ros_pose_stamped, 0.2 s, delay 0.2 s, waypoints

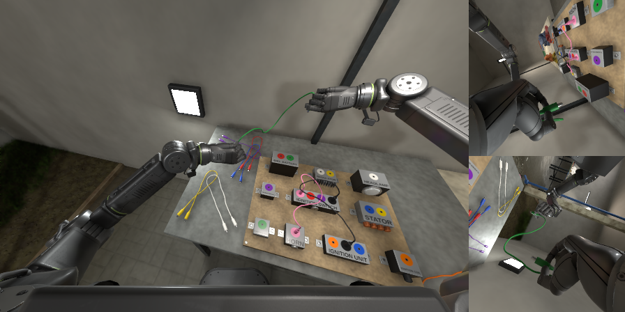R 570 -233 352, 78 48 -39, -51 86 4, 0, tips 15 30 90, 16 49 91, 5 37 53, -9 36 47, -18 35 43. L 481 -15 235, 79 -49 -37, 49 87 -10, 1, tips 14 -29 89, 16 -47 91, 5 -38 53, -8 -35 47, -18 -35 43. Base. Head 0 50. Camera 131 -1 621, 64 0 -77, 0 -100 0
right_pose: {position: {x: 0.5704, y: -0.2332, z: 0.3525}, orientation: {x: -0.208, y: 0.807, z: 0.163, w: 0.528}}
right_gripper: {position: 0.0001}
right_thumb: {thumb_x: 0.0151, thumb_y: 0.0304, thumb_z: 0.0897}
right_index: {index_x: 0.0157, index_y: 0.0487, index_z: 0.0909}
right_middle: {middle_x: 0.0055, middle_y: 0.0375, middle_z: 0.0526}
right_ring: {ring_x: -0.0086, ring_y: 0.0357, ring_z: 0.0468}
right_little: {little_x: -0.0183, little_y: 0.0347, little_z: 0.0426}
left_pose: {position: {x: 0.4806, y: -0.0151, z: 0.2354}, orientation: {x: 0.183, y: 0.807, z: -0.182, w: 0.531}}
left_gripper: {position: 0.0009}
left_thumb: {thumb_x: 0.0142, thumb_y: -0.0290, thumb_z: 0.0894}
left_index: {index_x: 0.0157, index_y: -0.0471, index_z: 0.0909}
left_middle: {middle_x: 0.0055, middle_y: -0.0379, middle_z: 0.0529}
left_ring: {ring_x: -0.0082, ring_y: -0.0352, ring_z: 0.0471}
left_little: {little_x: -0.0182, little_y: -0.0350, little_z: 0.0426}
base: {forward: 0.0000, left: 0.0000, turn_left: 0.000}
head: {pan: 0.001, tilt: 0.873}

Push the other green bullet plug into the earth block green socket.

right_pose: {position: {x: 0.5749, y: -0.2385, z: 0.2358}, orientation: {x: -0.217, y: 0.800, z: 0.170, w: 0.532}}
right_gripper: {position: 0.0004}
right_thumb: {thumb_x: 0.0169, thumb_y: 0.0444, thumb_z: 0.0824}
right_index: {index_x: 0.0185, index_y: 0.0338, index_z: 0.0809}
right_middle: {middle_x: 0.0055, middle_y: 0.0375, middle_z: 0.0525}
right_ring: {ring_x: -0.0089, ring_y: 0.0351, ring_z: 0.0474}
right_little: {little_x: -0.0177, little_y: 0.0338, little_z: 0.0435}
left_pose: {position: {x: 0.4807, y: -0.0150, z: 0.2352}, orientation: {x: 0.183, y: 0.807, z: -0.182, w: 0.531}}
left_gripper: {position: 0.0004}
left_thumb: {thumb_x: 0.0165, thumb_y: -0.0437, thumb_z: 0.0810}
left_index: {index_x: 0.0189, index_y: -0.0330, index_z: 0.0822}
left_middle: {middle_x: 0.0055, middle_y: -0.0379, middle_z: 0.0528}
left_ring: {ring_x: -0.0082, ring_y: -0.0354, ring_z: 0.0471}
left_little: {little_x: -0.0176, little_y: -0.0341, little_z: 0.0433}
base: {forward: -0.0001, left: 0.0003, turn_left: 0.000}
head: {pan: -0.002, tilt: 0.874}
